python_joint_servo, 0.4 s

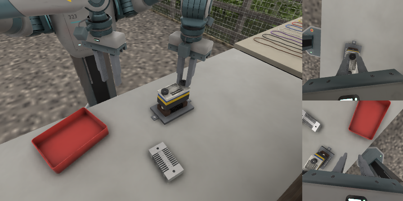R joints 114 22 -95 106 113 -88 139, 524 -39 154, 0 0 -100, -83 -55 0, 45. L joints 120 32 -117 94 115 -80 166, 632 197 124, -1 0 -100, 92 38 -1, 25. Torso joints 596. Base. Camera 1005 -154 512, -62 35 -70, 50 87 -1
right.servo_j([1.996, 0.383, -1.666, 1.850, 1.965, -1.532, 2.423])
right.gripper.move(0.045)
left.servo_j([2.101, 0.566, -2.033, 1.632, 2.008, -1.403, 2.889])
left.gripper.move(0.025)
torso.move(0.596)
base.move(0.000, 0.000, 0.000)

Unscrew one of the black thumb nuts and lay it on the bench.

left.servo_j([2.106, 0.565, -2.039, 1.632, 2.013, -1.400, 2.948])
left.gripper.move(0.013)
